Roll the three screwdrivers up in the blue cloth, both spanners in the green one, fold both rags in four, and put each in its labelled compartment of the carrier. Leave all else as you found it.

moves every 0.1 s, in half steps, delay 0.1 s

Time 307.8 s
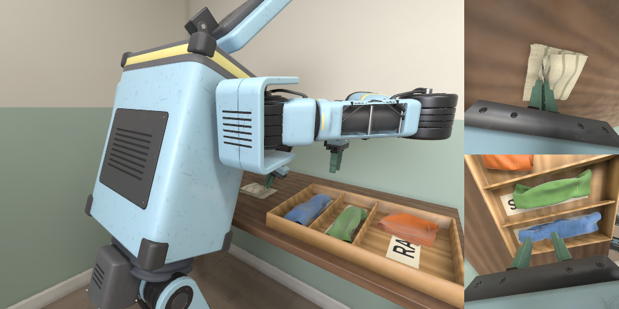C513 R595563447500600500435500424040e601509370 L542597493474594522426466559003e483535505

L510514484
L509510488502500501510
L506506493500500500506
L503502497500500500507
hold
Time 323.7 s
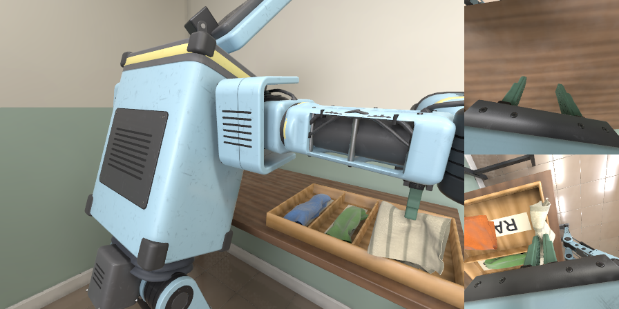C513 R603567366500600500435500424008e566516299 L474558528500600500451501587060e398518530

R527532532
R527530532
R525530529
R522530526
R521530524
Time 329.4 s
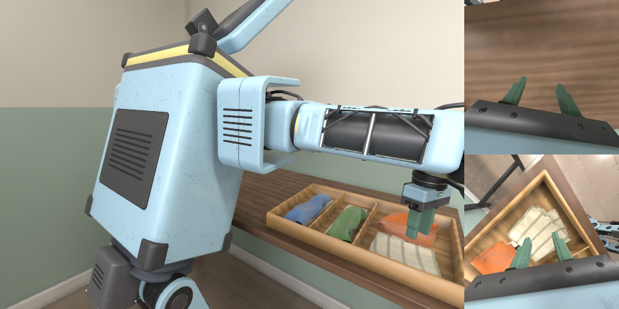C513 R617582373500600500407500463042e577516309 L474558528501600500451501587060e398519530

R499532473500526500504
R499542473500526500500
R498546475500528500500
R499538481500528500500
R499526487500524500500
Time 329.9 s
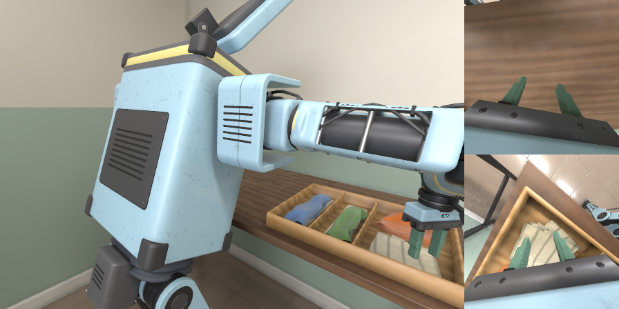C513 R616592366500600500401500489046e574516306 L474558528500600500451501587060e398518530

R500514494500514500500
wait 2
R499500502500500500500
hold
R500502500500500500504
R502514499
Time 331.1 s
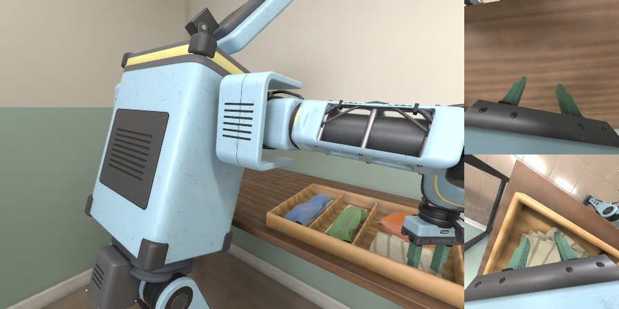C513 R617600365500600500400500497050e575516307 L474558528500600500451501587060e398518530

R500510500
R500508500
hold
hold
R500504500
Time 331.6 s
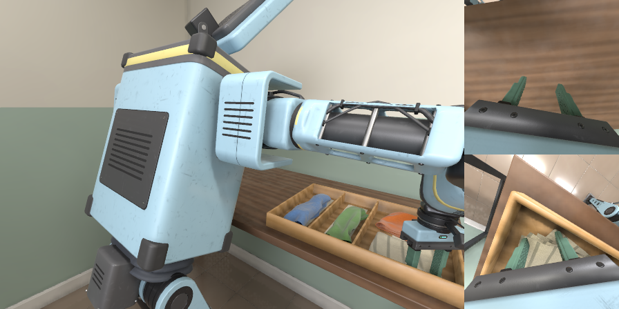C513 R617603365500600500400500497053e576516308 L474558528500600500451501587060e398518530

R500506500
hold
hold
R501504498500494500495
R501504496500488500490
R501504496499486502500
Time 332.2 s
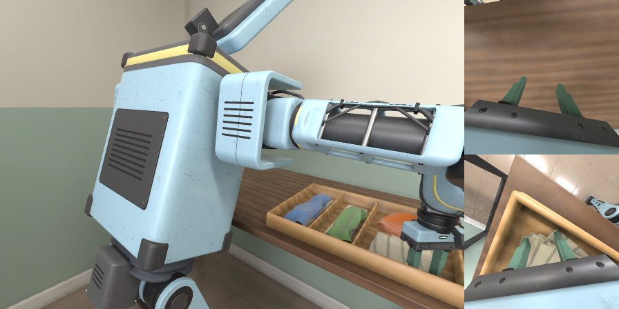C513 R617603365501600501400501494043e576516308 L474558528500600500451501587060e398518530

R499504496499486502497
R499504496499486502500
R499504496499486502495
R501504496499486502500
R499504498500486500496
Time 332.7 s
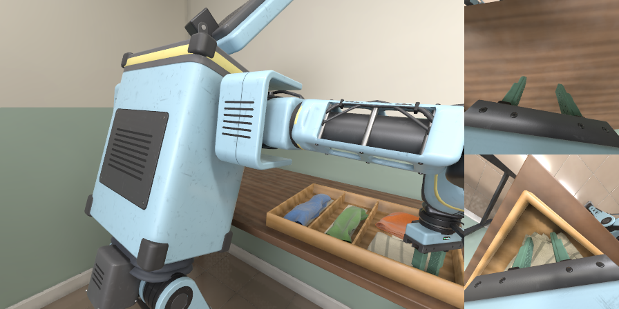C513 R617603364500600501402500481035e576516307 L474558528500600500451501587060e398518530

R499504498498488499500
R499504498498488501495e501506498
R501504498499486502500
R501504498499486502495
R499504498499486502500
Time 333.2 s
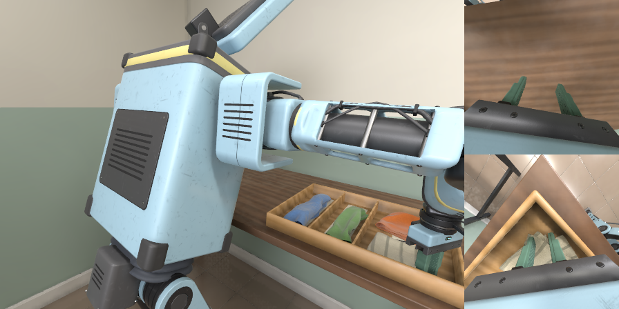C513 R618603364501600500405501469022e575517307 L474558528500600500451501587060e398519530

R499504498499486502500
hold
hold
R498504501500508500506
R499504504499516502512
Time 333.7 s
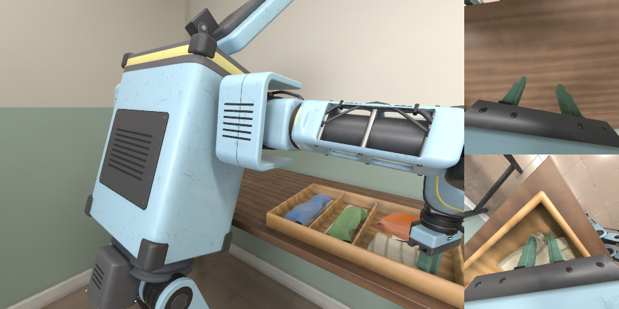C513 R618603364500600501407500463022e575517307 L474558528500600500451501587060e398519530

R498502506498518501500
R500502506498518501506
R500504506499518502500
R501504504499518502506
R501502502500520500500
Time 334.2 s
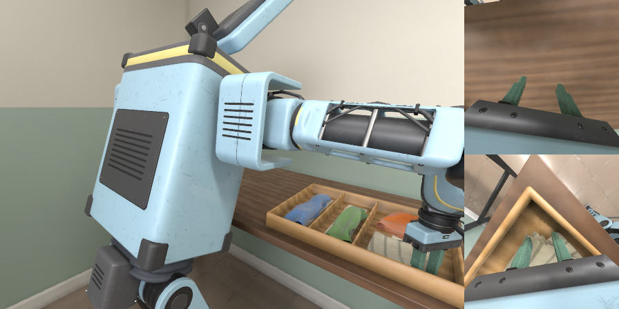C513 R617603365499600500402499479045e576517308 L474558528500600500451501587060e398519530

R501504502500520500507
R499504502499518502500
R500504500499518502500
R500504500501512498500
R500506500499504496500
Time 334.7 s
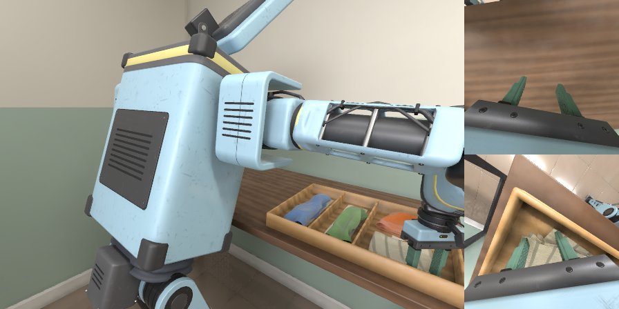C513 R617603366499600500400499496052e577516308 L474558528501600500451501587060e398519530

R501508498500500494500
R501508498500500494500
hold
hold
R501508496500496500496
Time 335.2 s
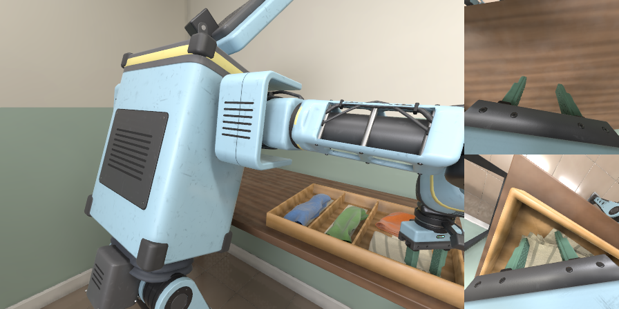C513 R617603366504600500400504497052e576516308 L474558528501600500451501587060e398519530

R503508495500492500492
R503508495500490500500
R505508495499488498496
R506508493499488498500
R504508493500490500497
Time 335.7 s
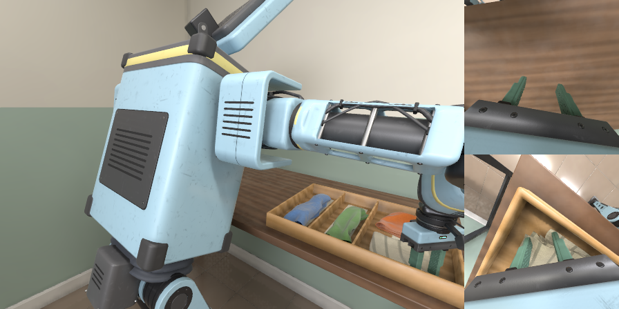C513 R618603365504600501401504488041e576516307 L474558528501600500451501587060e398519530

R504508493500490500500
R503508495499488498496
R503508495499488498500
R503508495500490500496
R503508495500490500500
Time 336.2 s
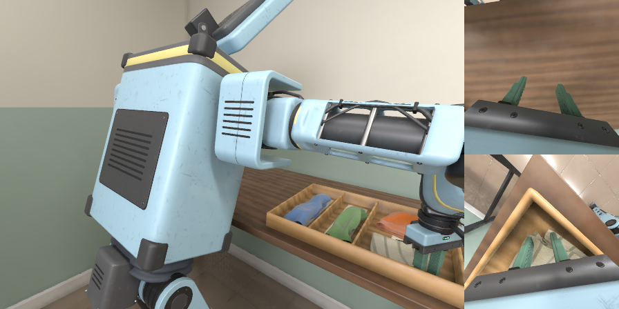C513 R618603364504600501402504479031e575516307 L474558528501600500451501587060e398519530

R503508497499488498496
R503508497499488498500
R501508498500490500497
R501508498500494500500e499506498
Le501492498
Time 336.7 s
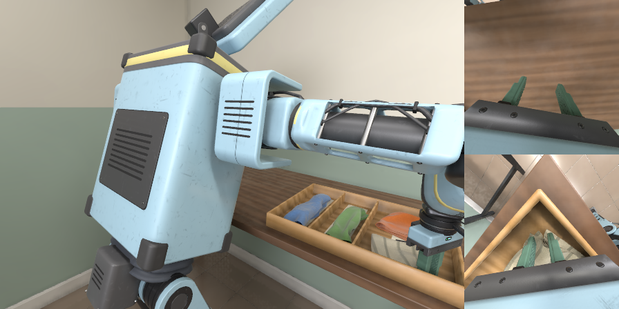C513 R619603364505600502405505470024e575516307 L474558528501600500451501587060e398519530

Re501504498
hold
hold
R501496498499500504503
R501482498497500505504
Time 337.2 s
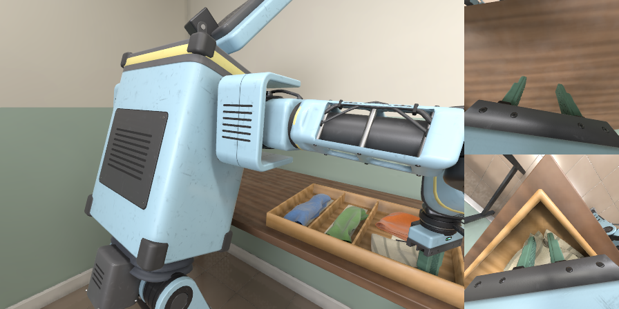C513 R619603364505600502405505469024e575517306 L474558528501600500451501587060e398518530

R502468501497500505500
R499460502498498506503
R497452510499488504500
R497446520499480502504
R499444529500476500500
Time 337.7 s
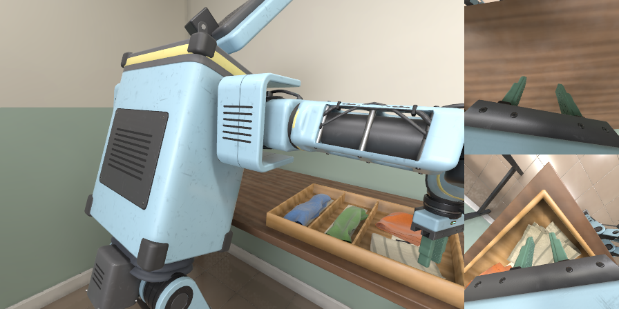C513 R619593365500600500407500463035e574516306 L474558528501600500451500587060e398518530

R500446533500474500500
R501454535500476500500
R503462536500478500503
R504468534500478500500
R504470532500478500500
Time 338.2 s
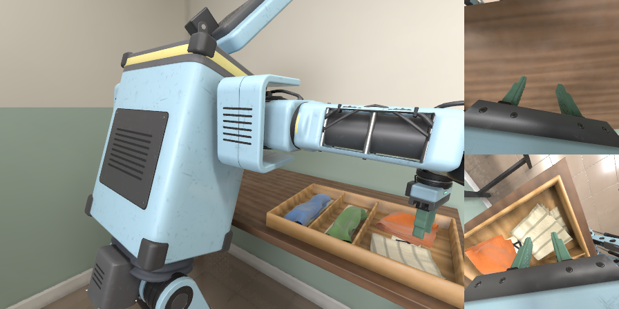C513 R619580374500600500418500443038e577516309 L474558528500600500451500587060e398518530

R504478524499478502500
R504486518499478502500
R502494509500486500500
R499498502500496500503
R500500500
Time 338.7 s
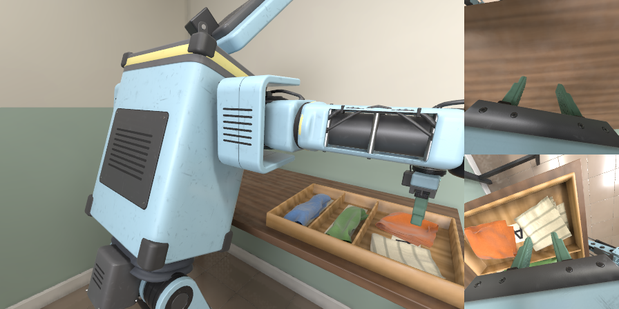C513 R620575379500600500428500430038e581515313 L474558528500600500451501587060e398518530

hold
hold
hold
R499524479501512498500
R499546458501524498500
R498552452501530498500
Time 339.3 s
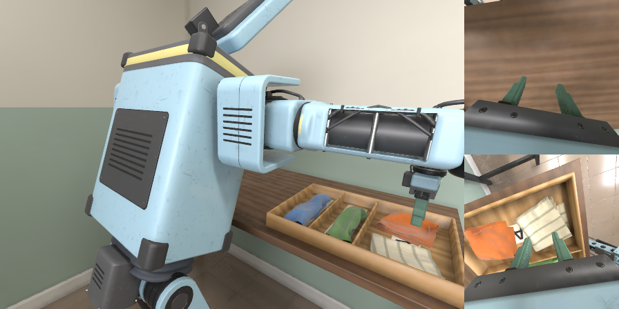C513 R620577378500600500426500433041e580515312 L474558528500600500451501587060e397518530

R499548456503530497503e474506473
R499546463503530497500e477508477
R498542468501530498503e485506486
R498540477501530498500
R498538483501528498500
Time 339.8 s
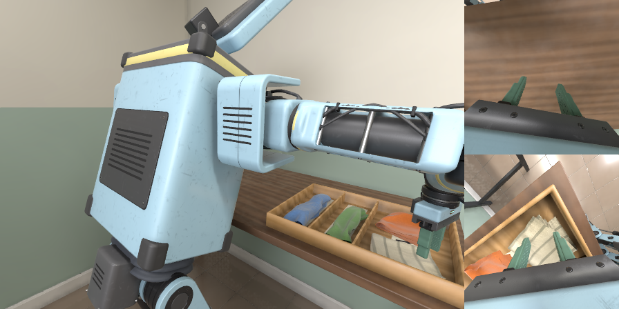C513 R619590367502600501410502457046e574516306 L474558528501600500451501587060e397518530

R499536487501516498500
R500534492
R499530496
R499524498
R499520498501500498500
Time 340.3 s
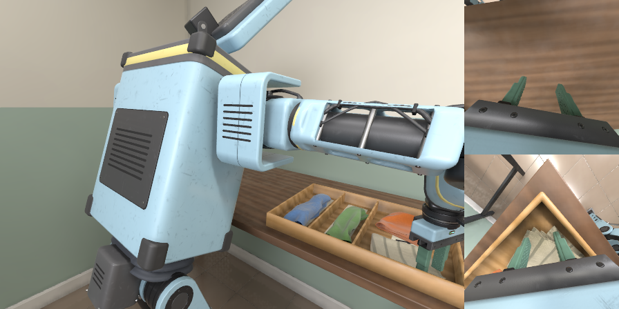C513 R619600364504600501405504469046e574516306 L474558528500600500451501587060e397518530

R500516500
R500510500
R500508500
hold
hold
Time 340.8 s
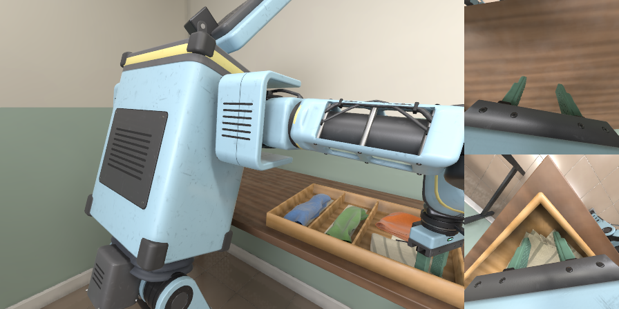C513 R619603363504600501405504469046e575516306 L474558528501600500451501587060e397518530

R502508501500500500496
R502508501501500498492
R504508501
R504508499501500498495
hold
R504506499501500498495
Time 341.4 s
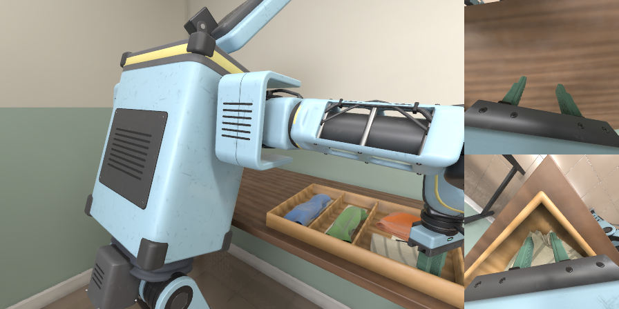C513 R619603364504600502405505469034e575516307 L474558528501600500451501587060e397518530

R506506500501500496500
R504506499501500496496
R504506499
R504508499501500498495
hold
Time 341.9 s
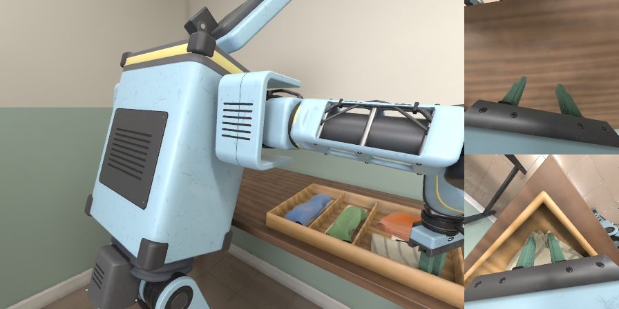C513 R620603364506600502405506469026e575516307 L474558528501600500451501587060e397518530

R502506499501500498496
hold
R502506499499500498495
hold
R500506500501500498500
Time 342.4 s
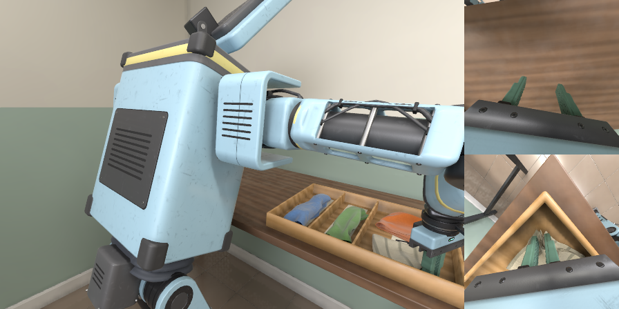C513 R620603364507600503405508469013e575516306 L474558528501600500451501587060e397518530

hold
hold
R500504500
R500498500499500502503
R501492498
R502488501499500502505
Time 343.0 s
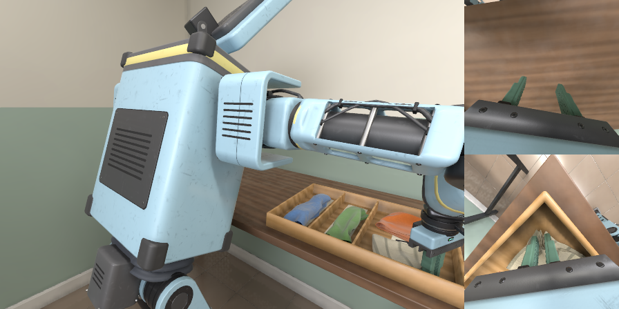C513 R620603364507600503405508469016e574516306 L474558528500600500451501587060e397518530

R500482500497500505500
R499478502496498507505
R499474504498496508500
R499468504498496508504
R499460510498490506500
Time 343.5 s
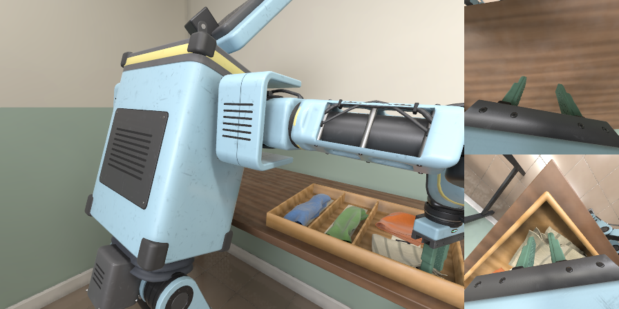C513 R620598364502600501405503468026e575516306 L474558528500600500451501587060e397518530

R499452518499482502505
R497450526500478500500
R496452530500478500500e509504506
R498456532500476500500e513506512
R500462533500476500503
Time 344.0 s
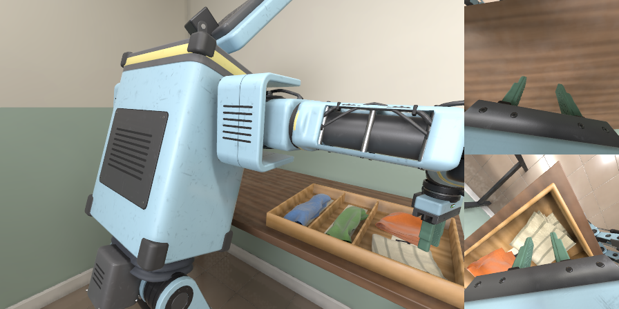C513 R620585369500600501412500453035e576516307 L474558528500600500451501587060e397518530

R500468533499478502500
R500472533499478502500
R501478529500478500500
R499486520500478500500
R500492508500486500500
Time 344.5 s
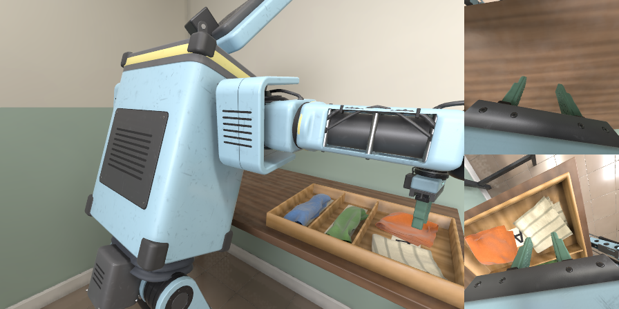C513 R620576378500600500424500435038e580515312 L474558528500600500451500587060e397518530

R499498502500496500503
hold
hold
hold
hold
R478478529500500500505 L499496498500500500505
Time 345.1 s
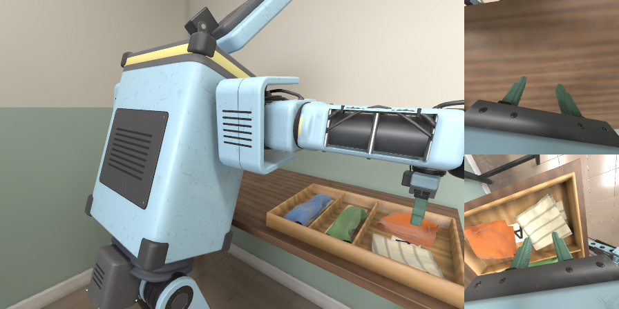C513 R619575379500600500428500430041e581515313 L474558528500600500451501587060e397518530

R454454558500498500511 L495490495500500500509
R445446568 L495488497
R448452565500498500507 L495490497500500500505
R451454562 L495490495
R454456558500498500506 L495490495500500500504
